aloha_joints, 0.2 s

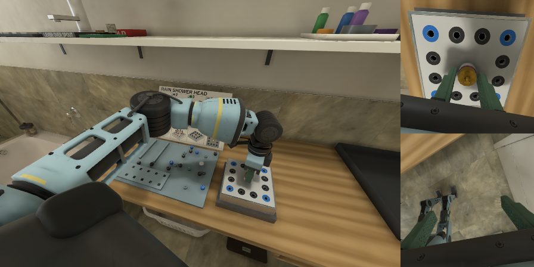R joints 30 115 17 123 -55 96 -143, 315 -386 316, 0 0 -100, 0 -100 0, 110. L joints 116 18 -100 83 95 -82 158, 535 66 98, 0 0 -100, 100 8 0, 36. Torso joints 448. Base. Head 32 36. Camera 163 46 518, 69 43 -59, 53 -85 0
[2.023, 0.314, -1.739, 1.443, 1.663, -1.438, 2.766, 0.33, 0.518, 2.005, 0.297, 2.151, -0.965, 1.675, -2.495, 1.00, 0.448, 0.000, 0.000, 0.000, 0.559, 0.627]

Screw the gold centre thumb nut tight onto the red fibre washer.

[2.022, 0.314, -1.738, 1.443, 1.663, -1.439, 2.768, 0.34, 0.517, 2.005, 0.297, 2.151, -0.965, 1.674, -2.494, 1.00, 0.448, 0.000, 0.000, 0.000, 0.559, 0.627]
